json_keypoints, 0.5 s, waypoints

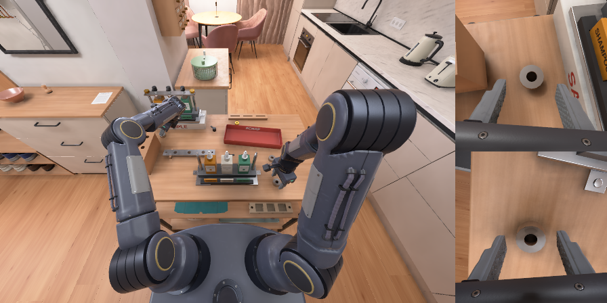R 372 -235 30, 0 0 -100, 96 28 0, 59. L 677 365 63, 13 56 -82, 97 -23 0, 58. Base. Head 0 53. Camera 48 0 682, 60 0 -80, 0 -100 0
{"right": {"points": [371.4, -235.4, 150.3, 333.9, -246.3, 30.3, 409.4, -224.1, 30.4]}, "left": {"points": [661.2, 297.9, 161.7, 714.9, 355.7, 63.4, 639.3, 373.6, 63.3]}, "base": [0.0, 0.0, 0.000], "head": [-0.001, 0.919]}

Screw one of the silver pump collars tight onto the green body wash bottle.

{"right": {"points": [371.0, -235.1, 135.7, 333.7, -245.9, 15.5, 409.2, -223.7, 15.8]}, "left": {"points": [661.0, 297.9, 161.8, 714.7, 355.8, 63.5, 639.1, 373.7, 63.4]}, "head": [0.002, 0.918]}
